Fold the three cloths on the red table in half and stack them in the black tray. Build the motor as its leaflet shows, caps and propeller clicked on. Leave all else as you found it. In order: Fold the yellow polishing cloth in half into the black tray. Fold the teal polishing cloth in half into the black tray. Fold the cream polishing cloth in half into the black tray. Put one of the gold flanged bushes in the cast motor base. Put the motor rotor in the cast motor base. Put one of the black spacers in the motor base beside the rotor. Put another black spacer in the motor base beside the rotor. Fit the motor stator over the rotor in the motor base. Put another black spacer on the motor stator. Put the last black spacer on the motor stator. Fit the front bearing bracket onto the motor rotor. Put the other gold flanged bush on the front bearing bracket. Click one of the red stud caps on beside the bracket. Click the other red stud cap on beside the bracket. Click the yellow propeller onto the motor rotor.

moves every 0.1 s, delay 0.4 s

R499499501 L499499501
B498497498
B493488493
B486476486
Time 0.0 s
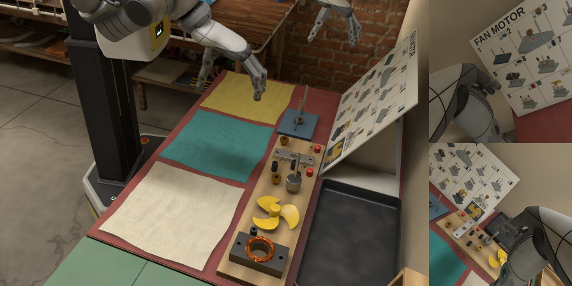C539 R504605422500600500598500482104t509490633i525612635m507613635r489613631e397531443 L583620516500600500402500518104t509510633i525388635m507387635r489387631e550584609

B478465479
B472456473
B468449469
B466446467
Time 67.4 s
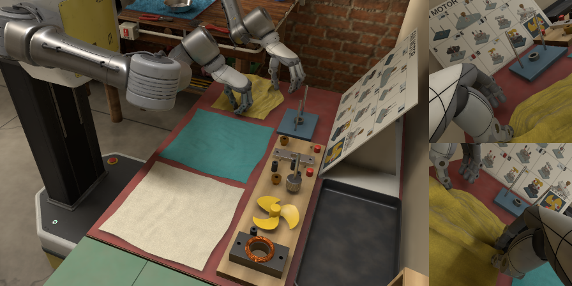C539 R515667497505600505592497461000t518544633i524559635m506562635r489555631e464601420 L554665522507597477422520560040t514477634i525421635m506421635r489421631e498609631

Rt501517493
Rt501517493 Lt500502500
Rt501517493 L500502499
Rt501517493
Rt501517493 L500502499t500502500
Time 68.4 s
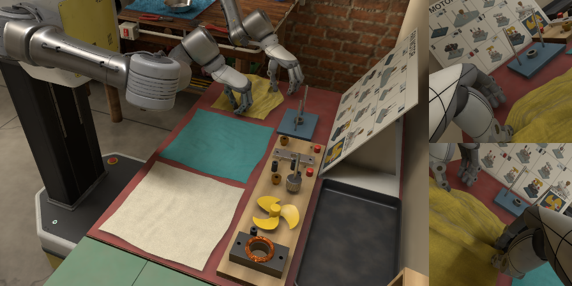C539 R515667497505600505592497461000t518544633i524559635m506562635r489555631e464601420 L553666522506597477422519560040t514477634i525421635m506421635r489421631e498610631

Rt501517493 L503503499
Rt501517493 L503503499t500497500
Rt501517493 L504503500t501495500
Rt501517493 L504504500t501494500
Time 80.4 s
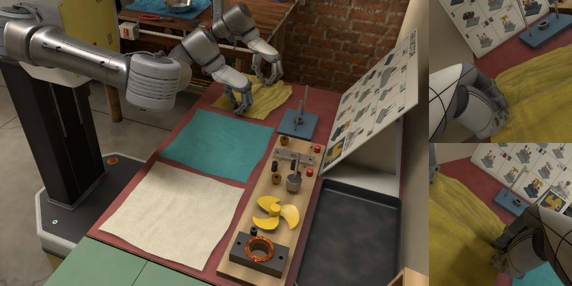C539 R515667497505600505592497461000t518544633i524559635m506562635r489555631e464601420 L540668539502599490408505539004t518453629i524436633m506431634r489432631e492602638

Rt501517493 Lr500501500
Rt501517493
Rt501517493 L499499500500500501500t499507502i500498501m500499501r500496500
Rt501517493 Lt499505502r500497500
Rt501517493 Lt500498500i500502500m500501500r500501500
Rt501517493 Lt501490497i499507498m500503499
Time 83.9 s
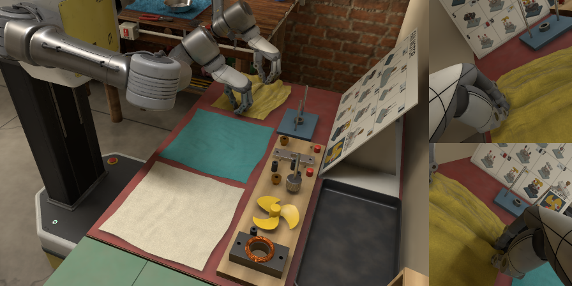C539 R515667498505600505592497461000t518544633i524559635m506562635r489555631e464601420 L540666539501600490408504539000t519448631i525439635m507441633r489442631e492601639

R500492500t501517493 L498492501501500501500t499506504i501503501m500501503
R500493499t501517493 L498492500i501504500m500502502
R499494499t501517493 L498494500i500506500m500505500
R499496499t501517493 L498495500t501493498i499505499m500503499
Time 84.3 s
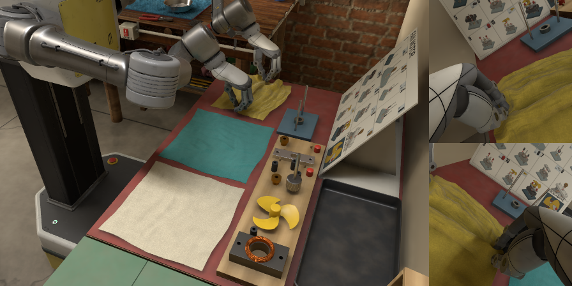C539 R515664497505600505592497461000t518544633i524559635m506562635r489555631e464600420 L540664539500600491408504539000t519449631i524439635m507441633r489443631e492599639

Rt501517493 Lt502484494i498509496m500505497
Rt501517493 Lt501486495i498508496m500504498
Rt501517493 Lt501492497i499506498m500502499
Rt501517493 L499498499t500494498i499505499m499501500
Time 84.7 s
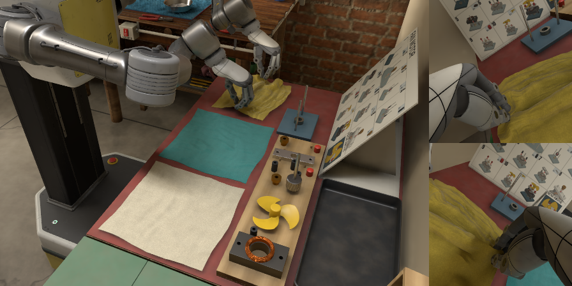C539 R515662497505600505592497461000t518544633i524559635m506562635r489555631e464598420 L540662540500600492408503539000t518455635i525443636m507444636r489444631e492597639

Rt501517493 L499497498502500499500t500500499i499501499m500498500r500497500
Rt501517493 L499497497t499504500i500499499
Rt501517493 L499498497502500500500t499509500i500494499m500494500r500493500
Rt501517493 L500499497t499505500i500498500m500497500r500498500
Rt501517493 Lt499505500i500496500m500495500r500496500
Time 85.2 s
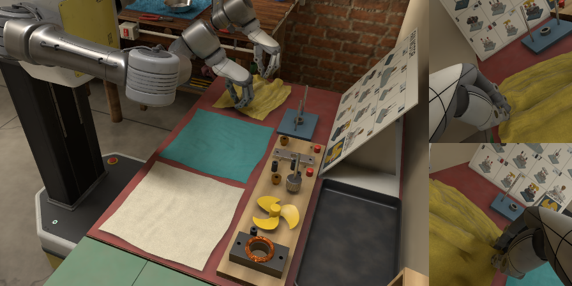C539 R516662497505600505592497461000t518544633i524559635m506562635r489555631e464598420 L540661540499600492408503539000t518453634i525443636m507445635r489444631e492597639

Rt501517493 L499499498
Rt501517493 L499499497t499506500i500494500m500494500r500494500
Rt501517493 L500499497t499503500i500497500m500497500r500497500
Rt501517493 L500499497t499505500i500495500m500495500r500494500
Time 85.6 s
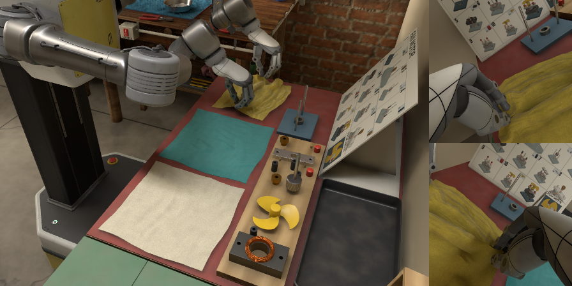C539 R516662497505600505592497461000t518544633i524559635m506562635r489555631e464598420 L540661539500600495408502539004t517459634i525439635m507440635r489439631e493597637

Rt501517493 L499499497t499507500i500493500m500493500r500493500
Rt501517493 L499499497t498510500i500490500m500490500r500490500
Rt501517493 Lt498511500i500489500m500489500r500489500
Rt501517493 Lt498511500i500489500m500489500r500489500
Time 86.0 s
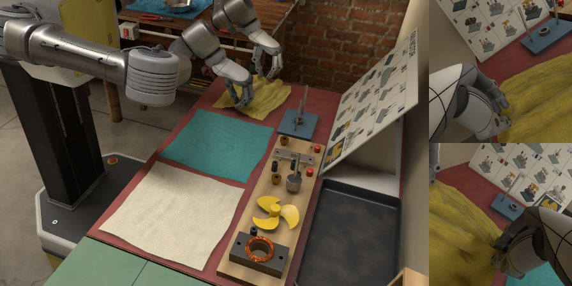C539 R516662497505600505592497461000t518544633i524559635m506562635r489555631e464598420 L540661538500600495408502539013t516464634i525435635m507435635r489435631e494598637

Rt501517493 L499498499t499509500i500491500m500491500r500491500
Rt501517493 Lr500495500
Rt501517493
Rt501517493 L499499500
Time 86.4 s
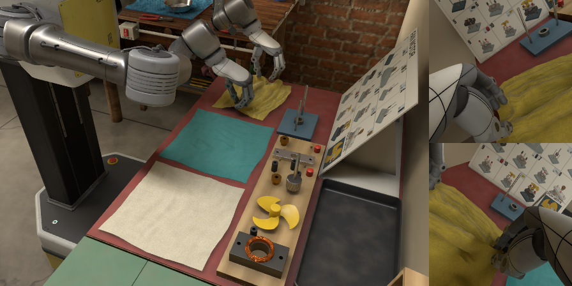C539 R516662497505600505592497461000t518544633i524559635m506562635r489555631e464598420 L540661537500600495408502539032t515473634i525425635m507425635r489424631e494598636

Rt501517493 L499500500
Rt501517493 L499501500
Rt501517493 L499503499
Rt501517493 L499505499
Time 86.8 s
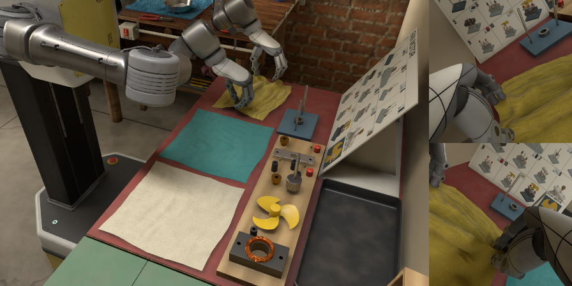C539 R516662497505600505592497461000t518544633i524559635m506562635r489555631e464598420 L540661537500600495408502539050t513482634i525416635m507416635r489416631e495598636

Rt501517493 L499506500
Rt501517493 L498507500
Rt501517493 L498507500
Rt501517493 L499507499
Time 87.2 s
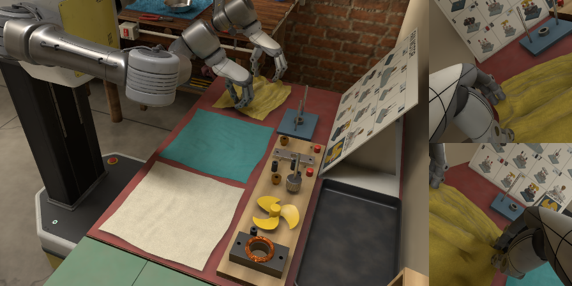C539 R516662497505600505592497461000t518544633i524559635m506562635r489555631e464598420 L540662537500600495408502539050t513482634i525416635m507416635r489416631e495599636

Rt501517493 L499506499
Rt501517493 L499507499
Rt501517493 L499506500
Rt501517493 L499504500
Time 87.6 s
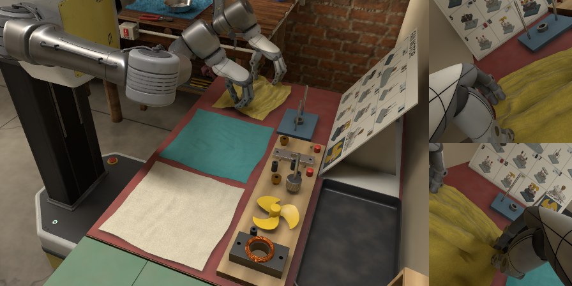C539 R516662497505600505592497461000t518544633i524559635m506562635r489555631e464598420 L540665537500600495408502539050t513482634i525416635m507416635r489416631e495601636

Rt501517493 L499502500m499500501
Rt501517493 L499502500
Rt501517493
Rt501517493
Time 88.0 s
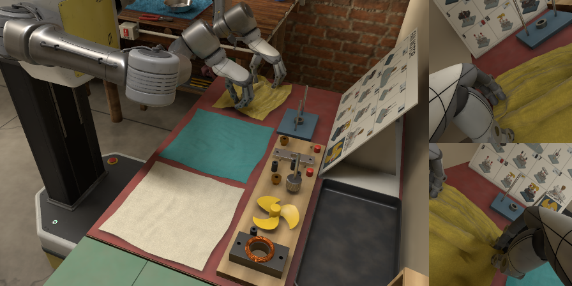C539 R516662497505600505592497461000t518544633i524559635m506562635r489555631e464598420 L540668537500600495408502539050t513482634i525416635m507416635r489416631e495603635

Rt501517493
Rt501517493
Rt501517493 Lm500499501
Rt501517493 Lt500498500i500501500m500501500r500502500
Rt501517493 Lt501489499i499505500m500503500r500505500
Rt501517493 Lt501481497i499510499m500505499r500505500
Rt501517493 Lt502477496i499511499m500507499r500504500
Rt501517493 Lt501484497i500508499m500508499r500504500
Rt501517493 Lt499496500i500503500r500505500
Rt501517493 Lt498504502m500507500r500506500
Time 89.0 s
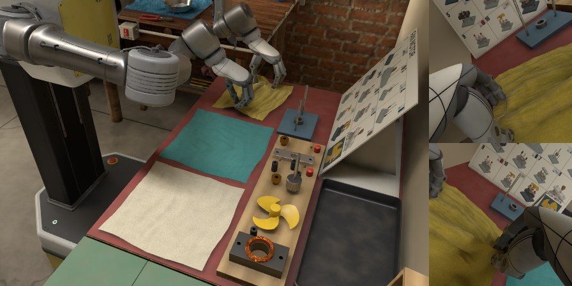C539 R515662497505600505592497461000t518544633i524559635m506562635r489555631e464598420 L540668537500600495408502539049t513482634i525418635m507417635r489418631e495603635

Rt501517493 Lt498506502r500505500
Rt501517493 Lt498505501i500499500
Rt501517493 L497502500t498507501i500496501m499503500r500497500
Rt501517493 Lt498510501i501493501m499500500r500492500
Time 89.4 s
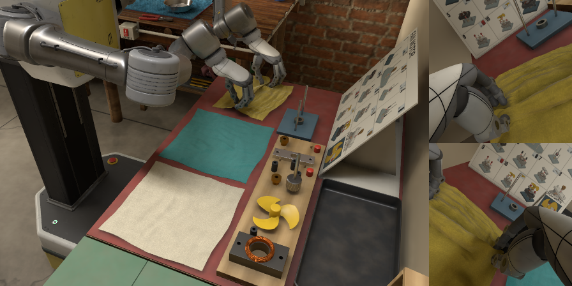C539 R516662497505600505592497461000t518544633i524559635m506562635r489555631e464598420 L541668537500600494408503539021t517462631i524428634m507420635r489424631e495603635

Rt501517493 Lt498511501i501493501m500499500r500491500
Rt501517493 L497502501t498510501m500499500
Rt501517493 Lt498510501
Rt501517493 Lt498511501i500499500
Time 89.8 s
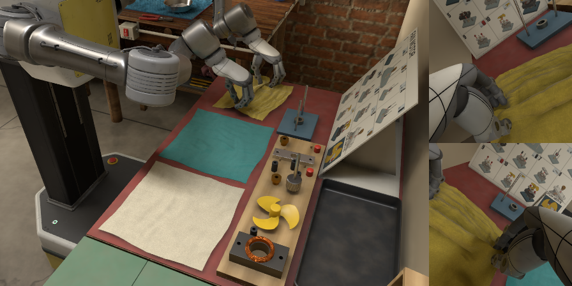C539 R516662497505600505592497461000t518544633i524559635m506562635r489555631e464598420 L541668537501600494408503539028t516468633i524427635m507421635r489428631e495603635

Rt501517493 Lt498511501
Rt501517493 Li500501500r500501500
Rt501517493 Lt498510501i500501500m500501501
Rt501517493 Lt499504501m500499500r500502500
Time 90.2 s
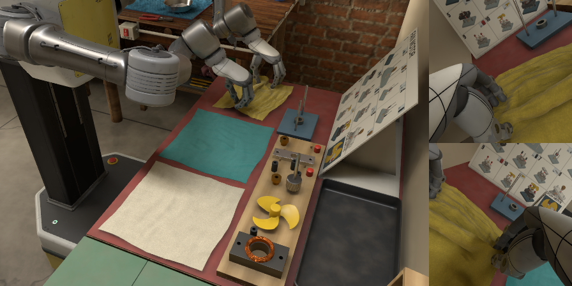C539 R516662497505600505592497461000t518544633i524559635m506562635r489555631e464598420 L540668537500600494408502539038t515474633i525420635m507419635r489419631e495603635

Rt501517493 Lt500495500i499504500m500502500r500505500
Rt501517493 Lt501485497i499508498m500504499r500505500
Rt501517493 Lt502479495i499512497m500507498r500504500
Rt501517493 Lt501480495m500508498r500503500
Rt501517493 Lt499494499i500504500m500507500r500503500
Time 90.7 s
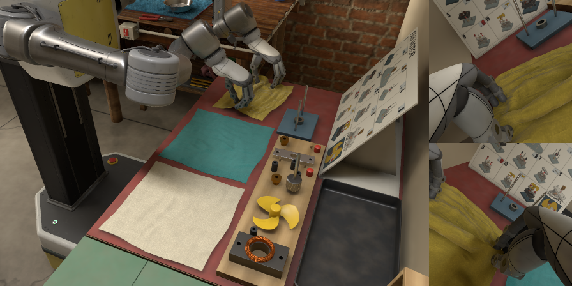C539 R516662497505600505592497461000t518544633i524559635m506562635r489555631e464598420 L540668537500600495408502539041t514477634i525421635m507419635r489420631e495603635

Rt501517493 Lt498504502i500499501r500504500
Rt501517493 Lt498507503r500504500
Rt501517493 Lt498506502i500498501
Rt501517493 L497502500t498505501i500497501m499504500r499500500
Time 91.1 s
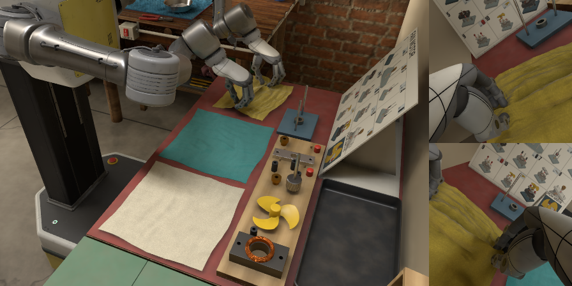C539 R516662497505600505592497461000t518544633i524559635m506562635r489555631e464598420 L540668537500600495408502539014t518457630i524433633m507422634r489426631e495603635

Rt501517493 Lt498508501i501495501m500502500r500496500
Rt501517493 Lt498510501i501494501m500501500r500493500
Rt501517493 Li501495501
Rt501517493 Lt499507501
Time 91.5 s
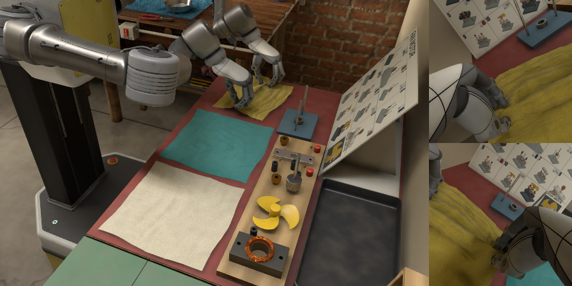C539 R516662497505600505592497461000t518544633i524559635m506562635r489555631e464598420 L540668537501600494408503539022t516464633i524430634m507423635r489430631e495603635

Rt501517493 Li500499500m500503500r500499500
Rt501517493 L497502500t499506502r500501500
Rt501517493 Lt499507502r500501500
Rt501517493 Lm500504501
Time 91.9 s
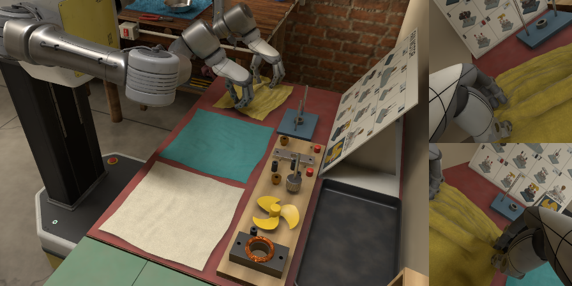C539 R516662497505600505592497461000t518544633i524559635m506562635r489555631e464598420 L540668537501600494408503539032t515471633i525424636m507422635r489423631e495603635

Rt501517493 Lt499508501
Rt501517493 Lt498509501i500501500
Rt501517493 Lt499508501
Rt501517493 Lt499507501m499503499
Rt501517493 Lt500503500i500501500r500501500
Rt501517493 L497503501500500500500t500495499i500503499m500504499r500504500
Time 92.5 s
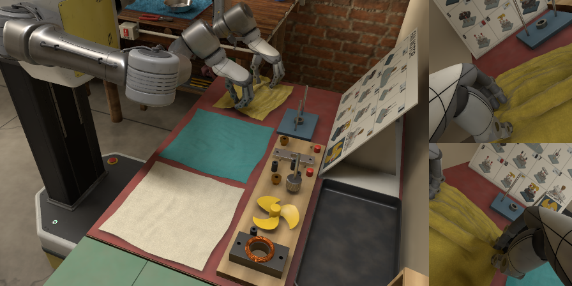C539 R516662497505600505592497461000t518544633i524559635m506562635r489555631e464598420 L540668537500600495408503539033t515473634i525424635m507424636r489424631e495603635

Rt501517493 L497502501t501487497i499507498m500504498r500506500
Rt501517493 Lt502480495i499510497m500506498
Rt501517493 Lt502480494i499509498m500506498
Rt501517493 Lt500487496m500505499r500502500
Rt501517493 Lt499494499i500504500m500505500r500503500
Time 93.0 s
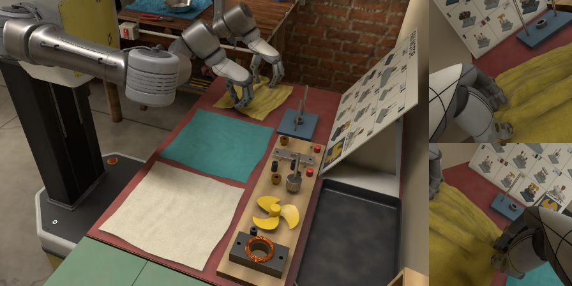C539 R515662497505600505592497461000t518544633i524559635m506562635r489555631e464598420 L540668537501600495408503539031t515473634i525427635m506426635r489426631e495603636

Rt501517493 Lt499497500i500503500m500505500r500503500
Rt501517493 Lt499497500i500504500m500505500r500503500
Rt501517493 L498500500t498499501i500503500r500504500
Rt501517493 Lt498501501i500502500m500504500r500504500
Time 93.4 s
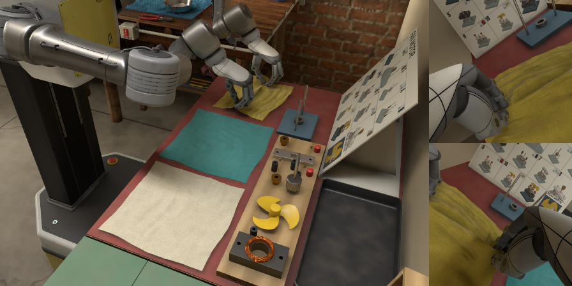C539 R516662497505600505592497461000t518544633i524559635m506562635r489555631e464598420 L540668537501600494408503539004t518453629i524436633m506430633r489431631e494603636

Rt501517493 L498500500t498503501i500501500m500504500r500504500
Rt501517493 Lt498504501r500503500
Rt501517493 Lt498504502
Rt501517493 Lt499503501i500499500
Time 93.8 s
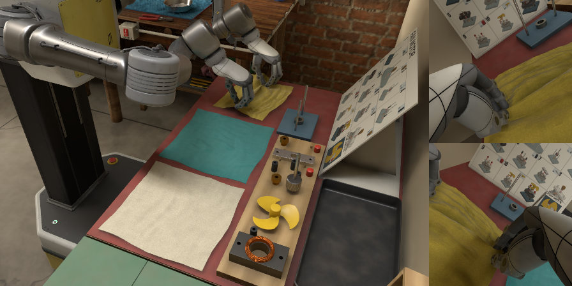C539 R516662497505600505592497461000t518544633i524559635m506562635r489555631e464598420 L540668537501600494408503539001t518453630i524437634m506434634r489435631e494603636

Rt501517493 Lt499503501m500501500
Rt501517493 Lt499503501i500498501r500501500
Rt501517493 Lt499504501
Rt501517493
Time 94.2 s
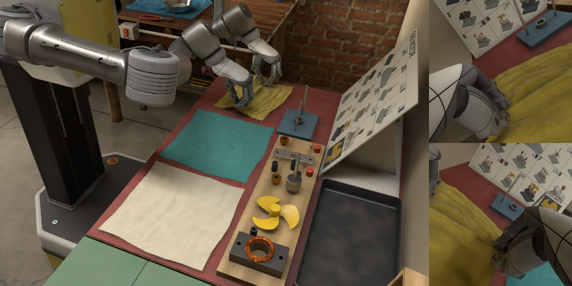C539 R516662497505600505592497461000t518544633i524559635m506562635r489555631e464598420 L540668537501600494408503539005t517457632i524438634m506435634r489439631e494603636

Rt501517493
Rt501517493 Lt499502501
Rt501517493 L498500500499500499500t500496499i500502499m500502500
Rt501517493 Lt501489497i499506498m500504499
Rt501517493 Lt501483494i499509497m500506498
Rt501517493 Lt501486495
Rt501517493 Lt500488496i499507498r500501500
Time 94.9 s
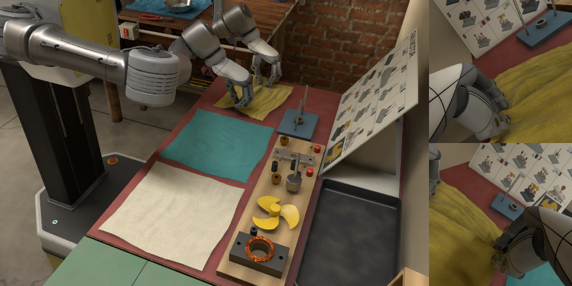C539 R516662497505600505592497461000t518544633i524559635m506562635r489555631e464598420 L540668537501600494408503539010t517461633i524436635m506435634r489440631e494603636

Rt501517493 L499499500500500499500t500489496m500505499
Rt501517493 Lt500488495i499508497
Rt501517493 Lt501488495i499509497m500505499r500502500
Rt501517493 Lt501487495m500505498
